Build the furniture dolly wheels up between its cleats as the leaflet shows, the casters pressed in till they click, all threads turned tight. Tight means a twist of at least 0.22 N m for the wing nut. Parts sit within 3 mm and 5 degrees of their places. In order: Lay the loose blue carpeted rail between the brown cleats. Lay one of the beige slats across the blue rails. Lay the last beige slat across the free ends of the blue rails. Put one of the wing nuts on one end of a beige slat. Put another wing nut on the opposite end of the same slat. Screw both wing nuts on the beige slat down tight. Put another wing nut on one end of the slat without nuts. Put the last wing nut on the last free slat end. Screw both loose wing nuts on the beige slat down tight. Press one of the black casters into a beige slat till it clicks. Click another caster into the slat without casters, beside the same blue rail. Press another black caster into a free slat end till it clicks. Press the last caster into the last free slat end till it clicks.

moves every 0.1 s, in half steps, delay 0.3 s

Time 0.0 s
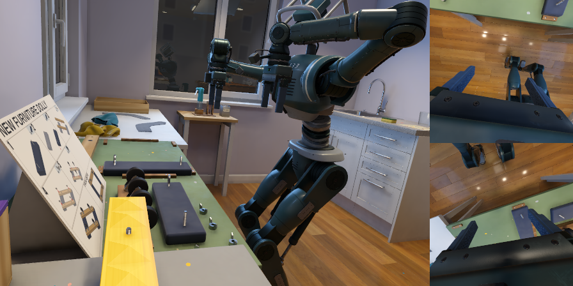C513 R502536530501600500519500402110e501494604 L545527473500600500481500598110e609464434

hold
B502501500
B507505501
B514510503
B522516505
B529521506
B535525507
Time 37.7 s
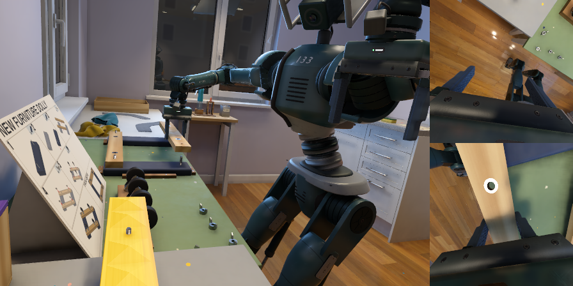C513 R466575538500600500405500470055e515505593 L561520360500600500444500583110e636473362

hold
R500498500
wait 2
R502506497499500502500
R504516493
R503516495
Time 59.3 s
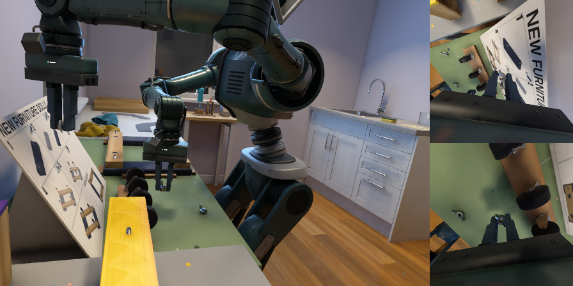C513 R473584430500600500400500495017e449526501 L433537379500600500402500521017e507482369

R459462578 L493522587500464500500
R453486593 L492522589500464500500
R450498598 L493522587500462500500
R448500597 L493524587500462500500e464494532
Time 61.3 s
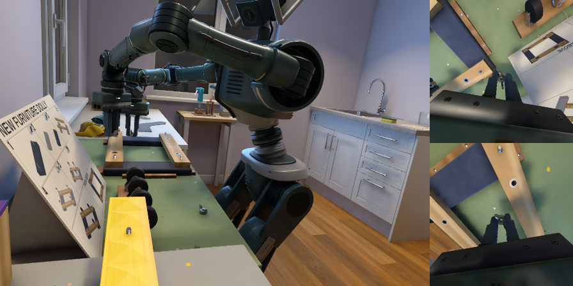C513 R426571521500600500400500495017e452512592 L426560469500600500455500411017e473484415

R450500598 L498550524499488502500
R448500597 L498538508
R449500595 L500520500
R449500595
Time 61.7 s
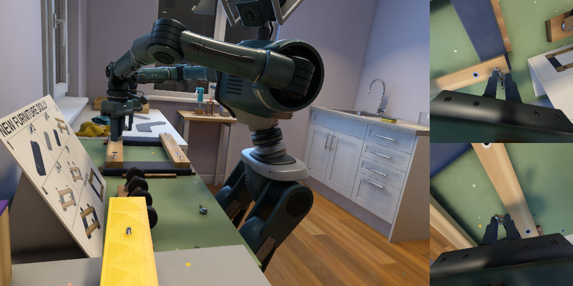C513 R415571542500600500400500495017e461509601 L425569484500600500475500403017e470491429

R449502595 L500500500
R451502592
R460500576
R471502557
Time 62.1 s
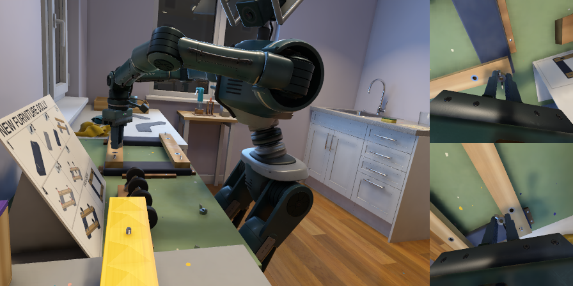C513 R403571564500600500400500495017e466507605 L425574485500600500477500403017e469494430

R483512531
R492522514
R497516505
R499506502
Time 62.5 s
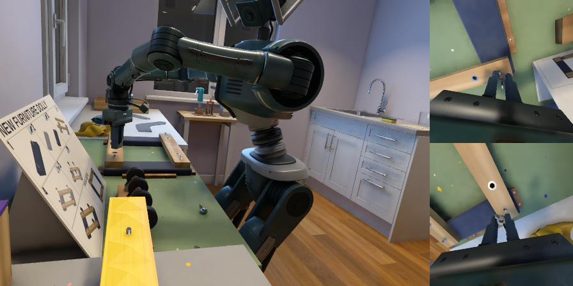C513 R395572581500600500400500495017e466508605 L425574485500600500477500403017e469494430

hold
hold
hold
R495510481 L485510506
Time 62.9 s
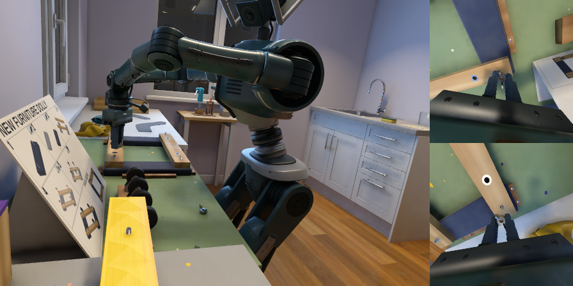C513 R394575583499600500400499495017e465509604 L425574485500600500477500403017e469494430

R490520469 L474520513
R491524479501500498500 L483524511
R497522496 L498522503
R500516504 L506516501
R500514504 L506514501
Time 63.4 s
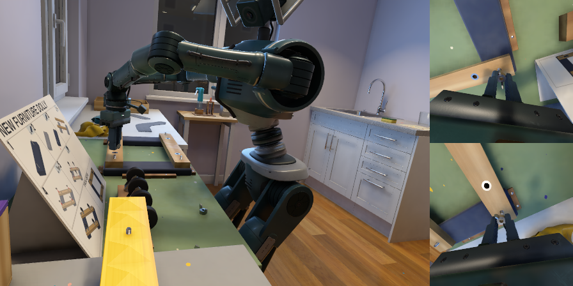C513 R393577579500600500400500495017e463510602 L422576487500600500477500403017e469497434

R500512504e500494500 L504512500
R501510503 L503510499
R501512503 L500510500
R502518501 L497512501
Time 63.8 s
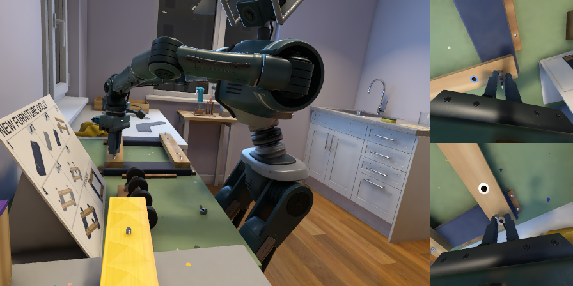C513 R392581579500600500400500495017e462511601 L422580487499600500477500403017e469499435

hold
L497504501
hold
hold
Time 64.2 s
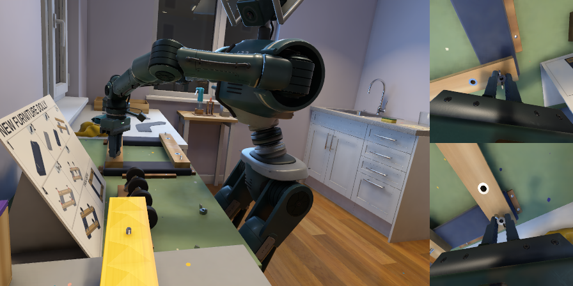C513 R392581579499600500400500495017e462510601 L423583487500600500477500403017e469500435

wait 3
L496500500
hold
hold
R501510503
R502506505
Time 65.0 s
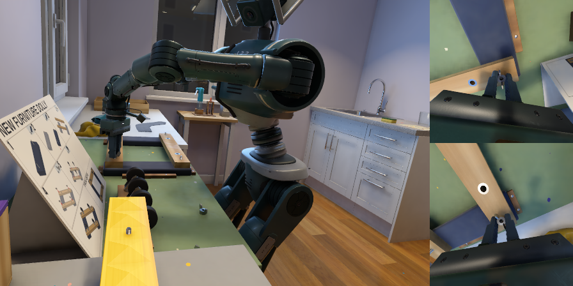C513 R392581579499600500400499495017e462510601 L422583487500600500477500403017e469501435

R503504504
R503504502
R502502497
R500500496
R498500495
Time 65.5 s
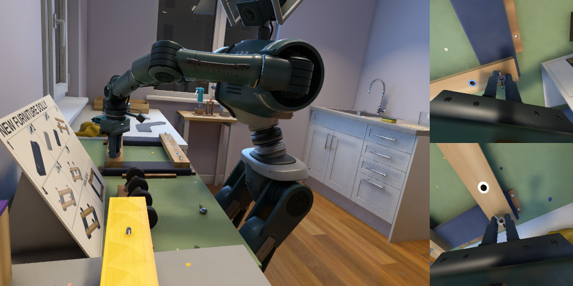C513 R392582580500600500400500495017e462510602 L423583487500600500477500403017e469501435

R497500494
R496500495
R495500497
R496500500
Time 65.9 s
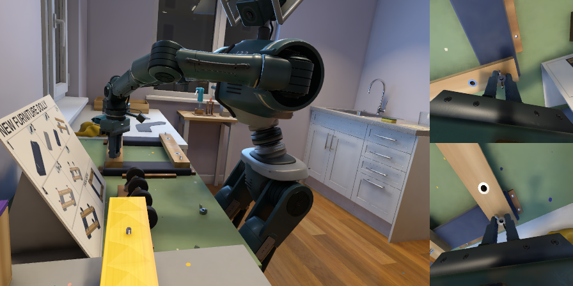C513 R392582579500600501400500495017e462510602 L423583487500600500477500403017e469501435

R496500503
R498500503
R500500504
R499506502
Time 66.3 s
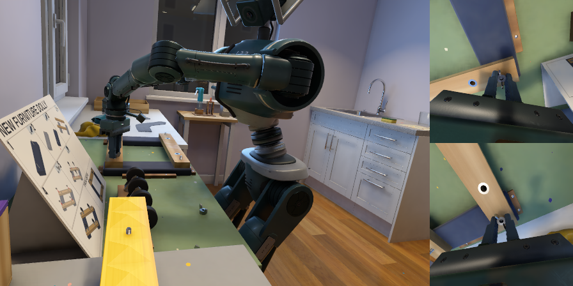C513 R392582579501600501400501495017e462510601 L423583487500600500477500403017e469501435

R500510500
R501508498500500500500
hold
hold
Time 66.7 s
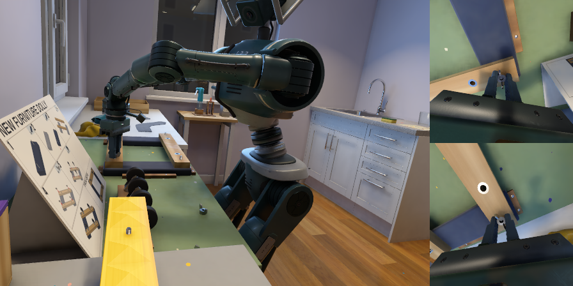C513 R392583579500600500400500495017e462510601 L423583487500600500477500403017e469501435

hold
R498502499500522500500 L496500500500522500500
R498502499500548500500 L496500500500550500500
R498502499500576500500 L497500501499578502500
R498502499500598500500 L497500501499598502500
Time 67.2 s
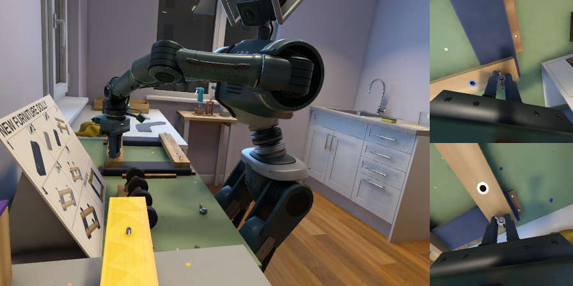C513 R392583579500600500400500497017e462511601 L422583487500600500475500403017e469501435

R500502500500608500500 L497500501500608500500
R500502500499610502500 L499500502500610500500
R499502502499610502500 L499500502500610500500
R499502502500608500500 L501500503500608500500
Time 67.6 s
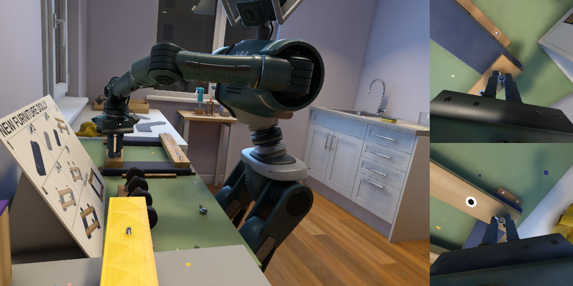C513 R392583579500600500416500555017e462511601 L422583487500600500424500435017e469502434

R499502502500608500500 L501500503500608500500
R499502502500610500500 L501500503500610500500
R499502502500610500500e502496501 L503500504498610499500
R501502503500608500500 L503500502498610499500
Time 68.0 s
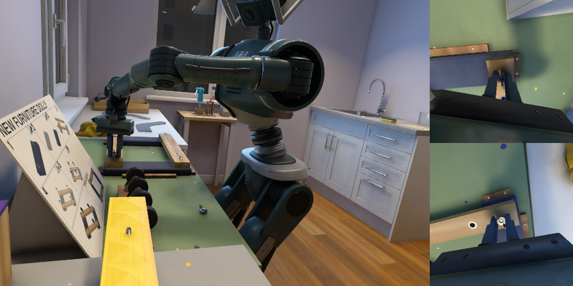C513 R392583579500600500483500599017e462512601 L422583487499600500401499511017e469504433

R501502503500610500500 L503500502499610497500
R501502503500610500500 L504500500499608497500
R501502503500610500500 L504500500499610497500
R501502503500604500500 L503500499499606497500
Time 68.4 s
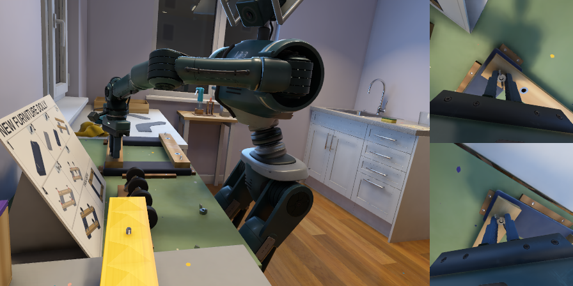C513 R392583579500600500560500580017e462511601 L422583487499600500440499580017e469505433

R502502501500582500500 L503500499498582499500
R502502501500554500532 L503500499498554499532
R502502501500528500500 L503500499498528499500
hold
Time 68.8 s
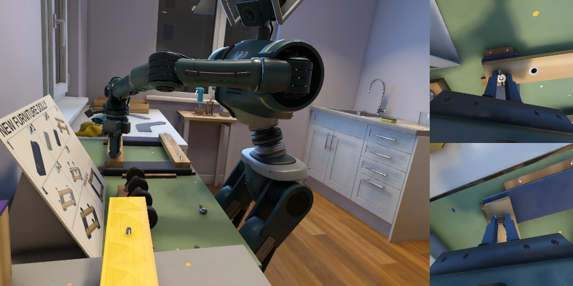C513 R392583580500600500599500515017e462512601 L422583487500600500514500599017e469507432

R500498500
hold
hold
R497498501500498500500 L499498497500498500500
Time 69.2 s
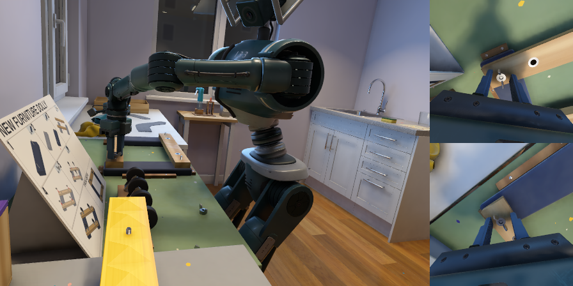C513 R393584580500600500600500496044e463512602 L423583487500600500532500595042e469507432

R487490502500486500500 L492490489500486500500
R477484501500472500500 L488484480502472501500
R484488487500464500500 L505488482502464501500e498482478
R499496470500464500500e490494492 L526496490500464500500e498480474
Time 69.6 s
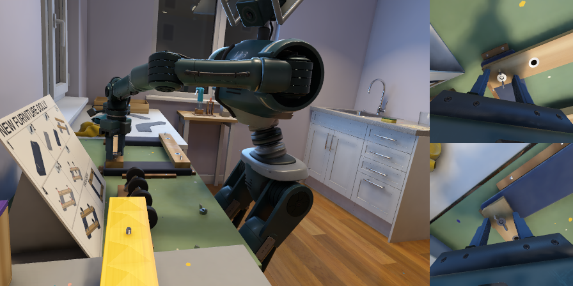C513 R392583580500600500600500498049e463512602 L423583487500600500530500595049e469507432

R498498458502464501500 L540500486500464500500e502482464
R487500454502464501500 L540500474500464500500
R474502469500466500500 L520500463501464498500
R462500490498466499500 L496500461500466500500
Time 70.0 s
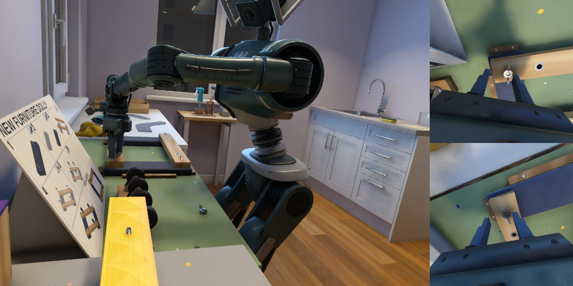C513 R390581576500600500597500524049e460512599 L425581484500600500505500600049e469504428

R463498514500464500500 L473500467498466499500
R470500534500464500500 L459500479498464499500
R490502543499466502500 L455500503500464500500
R509502542501466503500 L464500524500464500500
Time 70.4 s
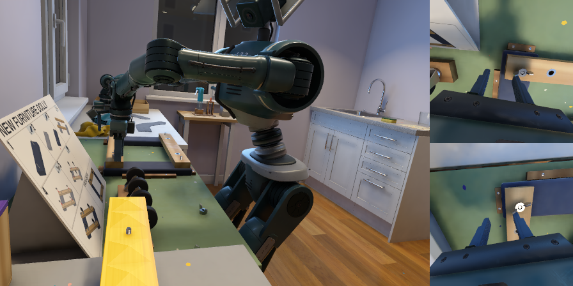C513 R384581571501600500587499549049e455513594 L428581477499600500479500598049e470501419

R533502527502464501500 L488500542500464500500
R550502509501464498500 L509500551501464503500
R557502488501464498500 L530502549501466503500
R555502467500466500500 L547500542500466500500
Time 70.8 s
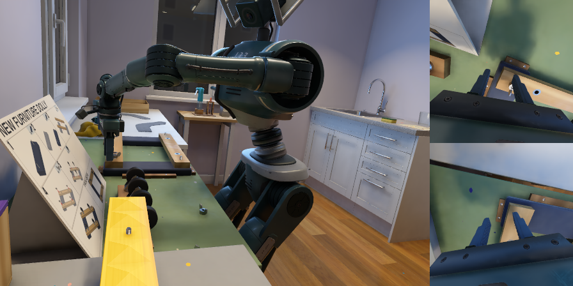C513 R383581578499600500572501570048e455513594 L420581478501600500453501588049e469503425

R540500453500466500500 L557500525500466500500
R518500451501466498500 L554500505502466501500
R491500458499464497500 L535502478502466501500
R471500470498464499500e472504473 L519502462501464498500
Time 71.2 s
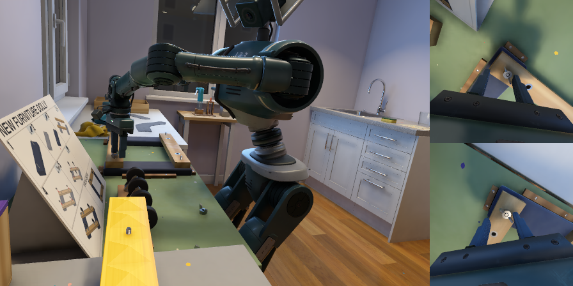C513 R394581575499600500550500586049e462511601 L428581487500600500431500572049e469502430

R457500490497464501500e468500471 L495502456499464497500
R449498509499464502500 L475502459498464499500
R467500527500466500500 L462502474498464499500
R488500539499466502500 L460498498500464500500
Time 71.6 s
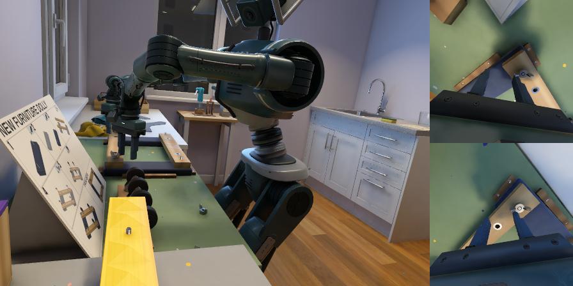C513 R392581567501600500526500597049e459512599 L434581483499600501415499552049e470499423

R517502544501464503500 L468500528500466500500
R538502539502464501500 L477500549499466502500
R555502524501466498500 L494500561499464502500
R564502508501466498500 L511500563502464501500
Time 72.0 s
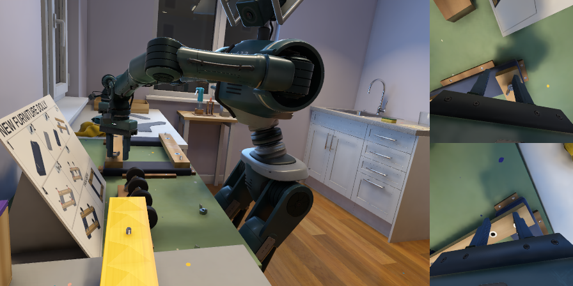C513 R387581573500600500500500600048e456512596 L427581480500600500404500527049e470500423

R559502489500464500500 L531500551502466501500
R541500472500464500500 L540500531502466501500
R513500459501466498500 L540502502502466501500
R489500457499466497500 L535502478500466500500
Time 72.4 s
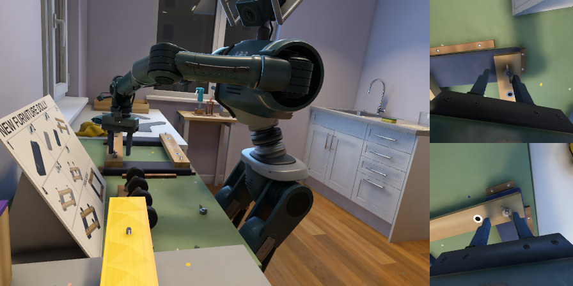C513 R398582577500600500473500596049e465510604 L427581492500600500400500501049e469502434

R468500466498464499500 L521502462500466500500e502476464
R457500483499464502500 L503500454500464500500e503482463
R458498502499464502500 L483500461501464498500e500496479
R467498527500464500500 L464500478501464498500e499504502
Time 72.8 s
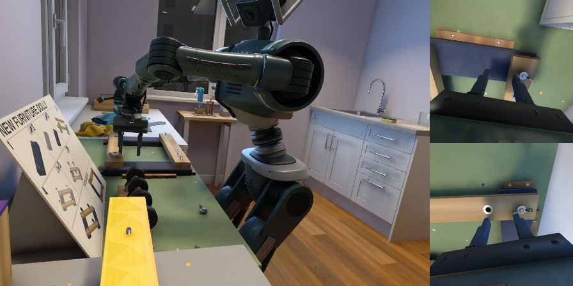C513 R400582570501600501449500586049e465510604 L434581491499600500403499475049e469499431

R490502547500466500500 L452500503498464499500e498516529
R507502557499466502500 L447500525497464501500
R529502555500464500500 L459500546499466502500
R544502548502464501500 L473500556501466503500
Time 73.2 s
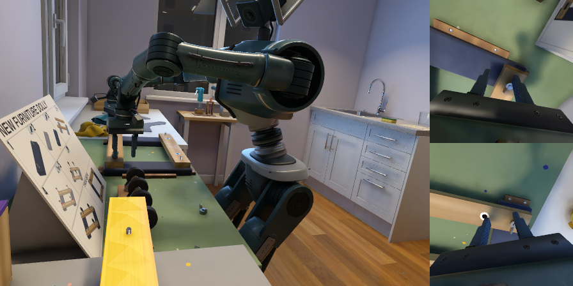C513 R393582572501600500428500569049e460511600 L430581485500600501413501450049e469497427

R550502525500466500500 L495500554502466501500
R547500498501466498500 L515500543500466500500
R531500474501466498500 L533502523500466500500e501502494
R516500459500464500500 L544502504502464501500e495494468
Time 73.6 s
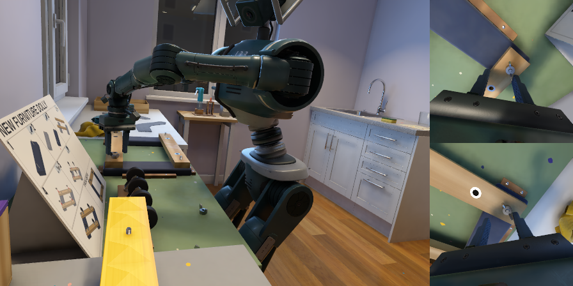C513 R399582582499600500412499547049e467509605 L422582494500600500430500429049e469502440

R495500456500464500500 L540502481502464501500e494486453
R475500463500466500500 L528500465500466500500
R461500480498464499500 L504500459500464500500
R456500505498464499500 L480500462500464500500
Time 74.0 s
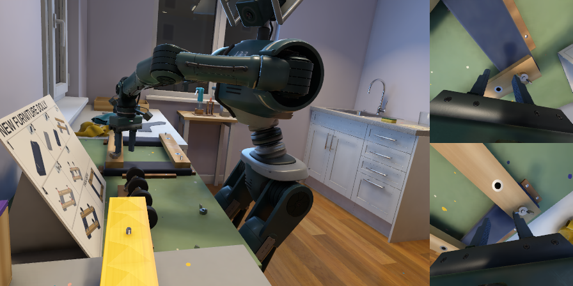C513 R405582577500600501403499523049e471508608 L429582498499600500451500413049e469502440

R464500528500466500500 L464502473499464497500
R476500539501466503500 L455502486498464499500
R487500536499464502500 L462500499500466500500
R495500529500468500500 L473498503500468500500
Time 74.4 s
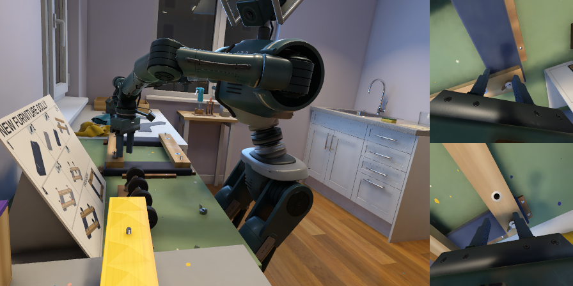C513 R397582575501600500400501496048e465510603 L429582490499600501475500403049e469500433

R497500517500480500500 L486500504500480500500
hold
hold
hold
